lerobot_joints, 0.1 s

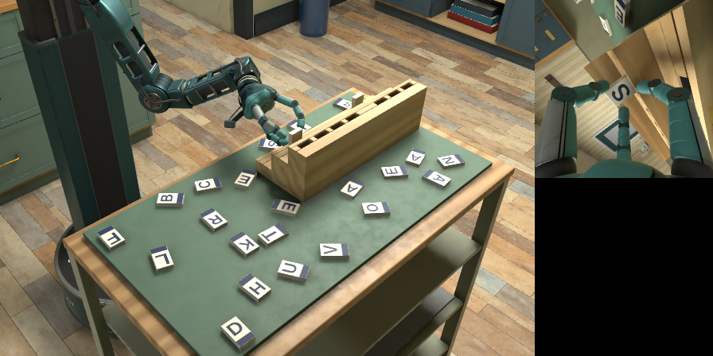R joints -35 18 99 -82 -73 -63, 624 154 972, 94 -3 -35, -14 88 -46, 47, tips 0 -33 152, 26 15 152, -28 16 152. Torso joints 610. Base. Camera 1410 -696 1776, -55 55 -63, 70 71 0
{"j1.pos": -35.1, "j2.pos": 18.3, "j3.pos": 99.1, "j4.pos": -82.5, "j5.pos": -72.7, "j6.pos": -63.3, "grip.pos": 32, "thumb_x.pos": 0.0, "thumb_y.pos": -33.3, "thumb_z.pos": 152.2, "index_x.pos": 26.5, "index_y.pos": 15.3, "index_z.pos": 151.9, "middle_x.pos": -27.7, "middle_y.pos": 16.0, "middle_z.pos": 152.1, "t1.pos": 609.7, "forward.pos": 0.0, "left.pos": 0.0, "turn_left.pos": 0.0}

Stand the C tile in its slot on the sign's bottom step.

{"j1.pos": -35.1, "j2.pos": 18.3, "j3.pos": 99.1, "j4.pos": -82.5, "j5.pos": -72.7, "j6.pos": -63.3, "grip.pos": 35, "thumb_x.pos": 0.0, "thumb_y.pos": -34.7, "thumb_z.pos": 152.4, "index_x.pos": 29.2, "index_y.pos": 17.0, "index_z.pos": 152.3, "middle_x.pos": -29.0, "middle_y.pos": 17.0, "middle_z.pos": 153.0, "t1.pos": 609.7, "forward.pos": 0.0, "left.pos": 0.0, "turn_left.pos": 0.0}
